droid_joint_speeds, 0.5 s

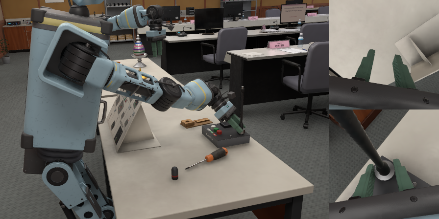R joints 72 -11 -62 34 -1 -79 93, 657 -83 65, 53 -49 -69, -69 -73 -1, 34. L joints 118 70 -89 106 -82 102 166, 422 402 331, 1 0 -100, -76 -65 -1, 34. Torso joints 492. Base. Camera 28 -1245 608, 23 92 -33, 96 -26 -4

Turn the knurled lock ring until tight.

[-0.02, 0.05, 0.00, 0.10, 0.01, -0.01, -0.06, 0.57, 0.00, 0.00, 0.00, 0.00, 0.00, 0.00, 0.00, 0.69, 0.000, 0.000, 0.000, 0.000]
